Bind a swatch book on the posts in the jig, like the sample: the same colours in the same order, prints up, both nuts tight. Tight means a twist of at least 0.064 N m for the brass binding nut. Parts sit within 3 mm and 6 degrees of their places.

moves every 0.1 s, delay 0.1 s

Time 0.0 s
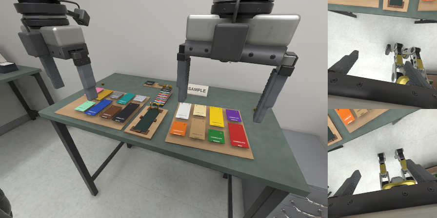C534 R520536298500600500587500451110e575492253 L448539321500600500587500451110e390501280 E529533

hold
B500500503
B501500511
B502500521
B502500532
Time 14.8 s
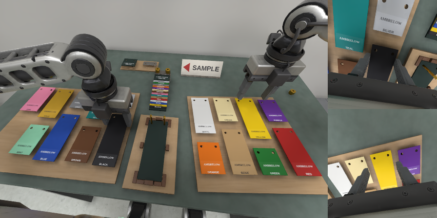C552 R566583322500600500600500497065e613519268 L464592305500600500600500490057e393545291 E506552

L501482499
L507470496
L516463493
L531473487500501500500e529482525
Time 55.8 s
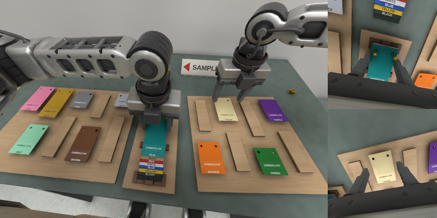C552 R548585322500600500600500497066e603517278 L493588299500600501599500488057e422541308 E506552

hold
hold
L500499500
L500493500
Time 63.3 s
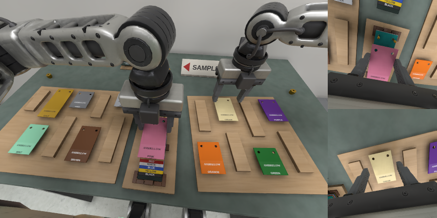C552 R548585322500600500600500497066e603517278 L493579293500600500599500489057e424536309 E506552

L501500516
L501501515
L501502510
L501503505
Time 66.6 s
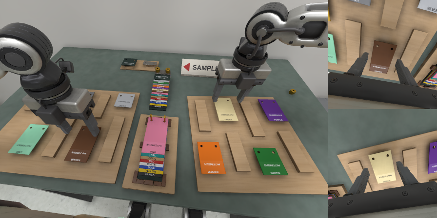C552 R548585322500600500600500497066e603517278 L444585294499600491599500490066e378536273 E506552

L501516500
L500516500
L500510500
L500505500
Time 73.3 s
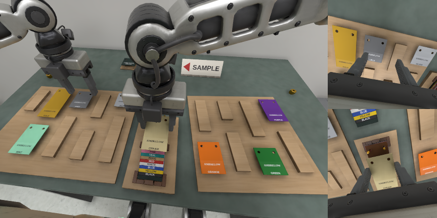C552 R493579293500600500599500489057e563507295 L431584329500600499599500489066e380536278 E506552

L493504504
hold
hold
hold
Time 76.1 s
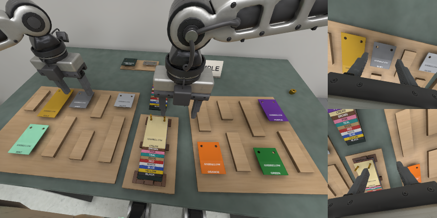C552 R510577303500600500599500490066e577507291 L429585330500600500599500489066e380536277 E506552

R548500511500499500500
R548500511500498500500e537502477
R549500511
R548500511500499499500
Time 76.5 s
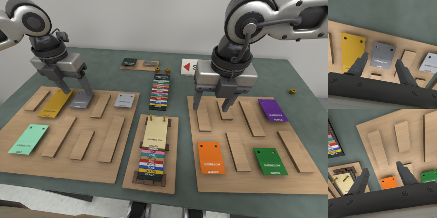C552 R532577307500600500600500492066e596510282 L429585330500600500599500489066e380536277 E506552

R548501511500499499500
R548501512
R549501511500499500500
R548502511
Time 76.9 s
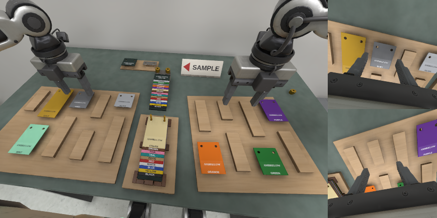C552 R556578313500600500600500494066e612514267 L429585330500600500599500489066e380536277 E506552

R548505511500499499500e516507479
R547509511500498499500e513506481
R544513511e510507485
R539515510500499500500
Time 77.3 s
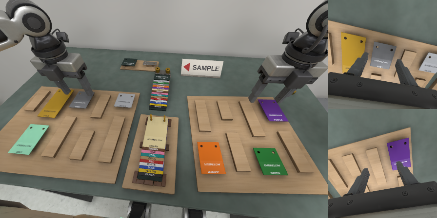C552 R574580317500600500600500496066e617517260 L429585330500600500599500489066e380536277 E506552

R528513506
R517509503
R507504502
R502501501
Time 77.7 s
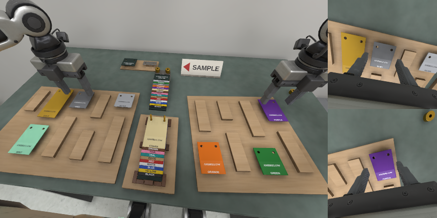C552 R585585319500600500600500497066e619520257 L429585330500600500599500489066e380536277 E506552

hold
hold
R499508500500499500500
R499515500
R500515500
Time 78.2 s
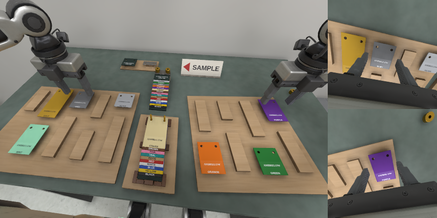C552 R585587319500600500600500497066e619521257 L429585330500600500599500489066e380536278 E506552

R500510501
R500506500
hold
R500501500
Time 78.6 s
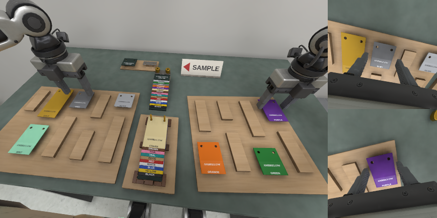C552 R585592319500600500600500497066e619522258 L429585330500600500599500489066e380536277 E506552

R500500500501500500488
hold
hold
hold
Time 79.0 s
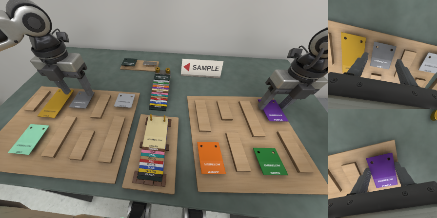C552 R585592319500600500600500497057e619522257 L429585330500600500599500489066e380536278 E506552

R500499500
R500493500500500500495
R499484500
R495472499
R487465496
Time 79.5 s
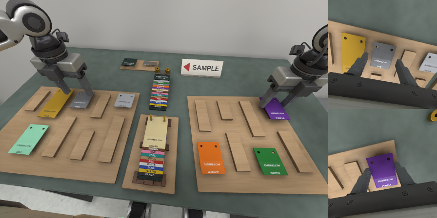C552 R585587319500600501600500497057e620520256 L429585330500600500599500489066e380536277 E506552

R472472492499501499500e494486507
R458485488e491487513
R452494486500501500500e489490516
R451498485500501501500e487492518
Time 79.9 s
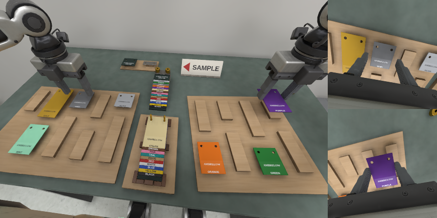C552 R571577315501600500600499496057e616515261 L429585330500600500599500489066e380536277 E506552

R451500485500501501500e483492522
R450500486500502501500
R450500485
R450501485499501500500
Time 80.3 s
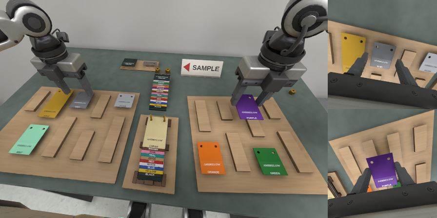C552 R552577310500600501600500494057e610513269 L429586330500600500599500489066e380536277 E506552

R450501485500501500500
R451500486500501501500e466490525
R451500486500502501500
R451500485
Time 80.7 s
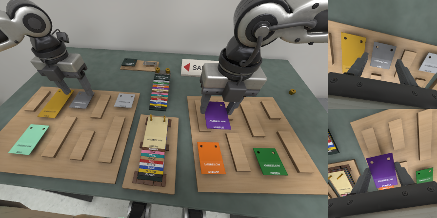C552 R527577303500600500600500492057e592508284 L429586330500600500599500489066e380536278 E506552

R451500485500501500500
R451501486
R453504486500501501500e455497515
R457505487500502501500e458498511
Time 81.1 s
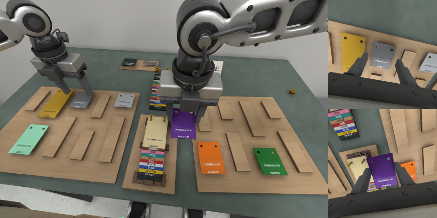C552 R508577297501600500600499491057e578507291 L429585330500600500599500489066e380536278 E506552

R468504491e468500507
R480503494
R491502498
hold
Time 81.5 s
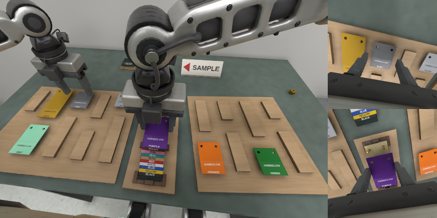C552 R493579293501600500599500489057e563507294 L429586330500600500599500489066e380536278 E506552

R500500500
hold
R501500501
R501500509
R502500515
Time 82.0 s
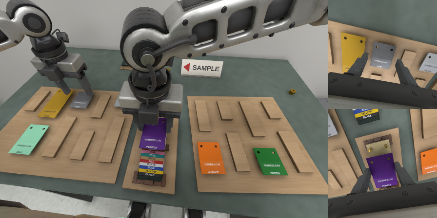C552 R493579293500600500599500489057e563507295 L429586330500600500599500489066e380536277 E506552

R502501514
R501502510
R500503505
R500505501
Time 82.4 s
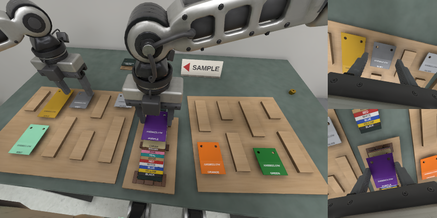C552 R493579298500600500599500489057e563508295 L429586330500600500599500489066e380536277 E506552

R500508499
R500510499
R500512500
R500513500
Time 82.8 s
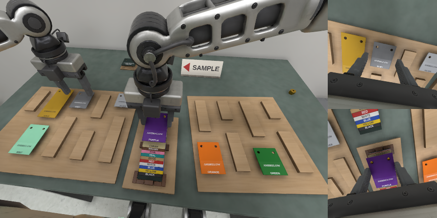C552 R493583299500600500599500489057e563510295 L429586330500600500599500489066e380536277 E506552

R500509500
R500504501500500501510
R500502500500500500509
hold
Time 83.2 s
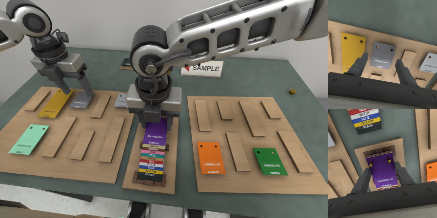C552 R493587299500600500599500489067e563512296 L429586330500600500599500489066e380536277 E506552

hold
R500498500
R500493500
R502487499
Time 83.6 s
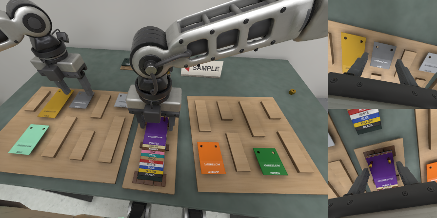C552 R493587299500600500599500489066e562512296 L429586330500600500599500489066e380536277 E506552

R510480495
R520477490500499500500
R532485484500498500500e532487488
R540496480500497500500e539492486
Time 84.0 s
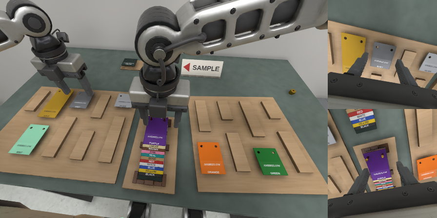C552 R498579296500600500599500490066e568508294 L429586330500600500599500489066e380536277 E506552

R543505478500497500500e541499485
R542510478499497500500e540504484
R539514480499497500500
R534515482500497499500
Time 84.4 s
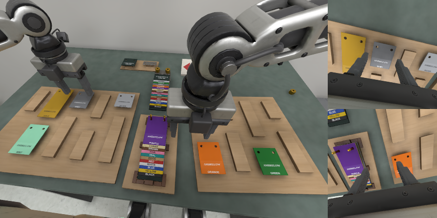C552 R516580287500600500600500494066e586506287 L429585330500600500599500489066e380536277 E506552

R525513487500498499500
R515509492
R507505496
hold
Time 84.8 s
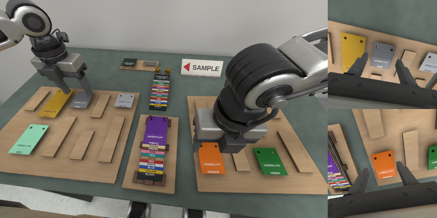C552 R527585281500600500600500497066e596510282 L429585330500600500599500489066e380536277 E506552

hold
hold
R501508501
R501515501
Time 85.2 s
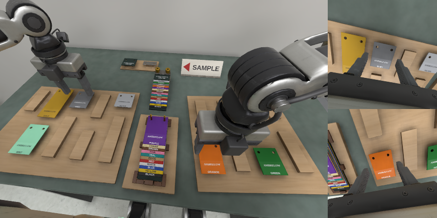C552 R528587281500600500600500497066e597511282 L429585330500600500599500489066e380536278 E506552

R500515501
R500510501500499500500
R500506500
hold
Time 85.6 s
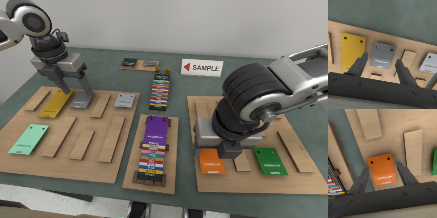C552 R528591281500600500600500498066e596514283 L429585330500600500599500489066e380536277 E506552

hold
R500500500500500500488
hold
hold
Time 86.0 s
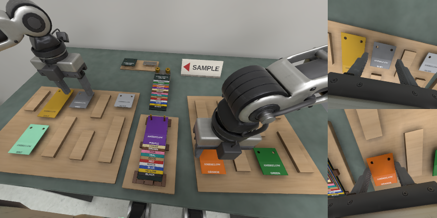C552 R528592281500600500600500498057e596514283 L429585330500600500599500489066e380536277 E506552

hold
R500499500500500500495
R500493500
R499485500
R495473502e498483496
R489466504e493477497
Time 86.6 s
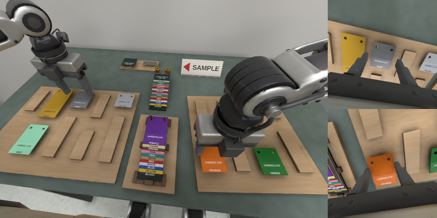C552 R527587281500600500600500498057e596512282 L429585330500600500599500489066e380536277 E506552

R475472508500502500500e478481508
R462484512500503500500e463489518
R454494515499504500500e455495522
R453500516500504500500e453499520
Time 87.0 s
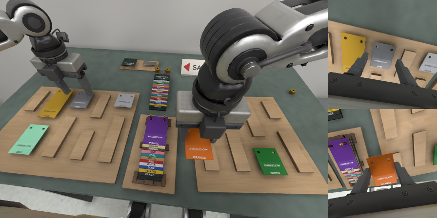C552 R515577285501600500600499495057e587504286 L429585330500600500599500489066e380536277 E506552

R455503515500503501500e456502516
R459505514500503501500
R470505510
R482504506501501500500
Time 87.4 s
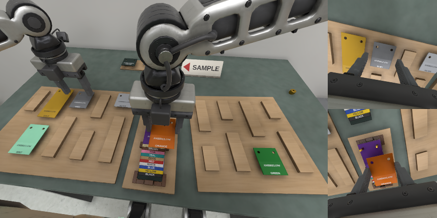C552 R495578292501600499599499489057e565506294 L429585330500600500599500489066e380536277 E506552

R492502503
hold
hold
hold
hold
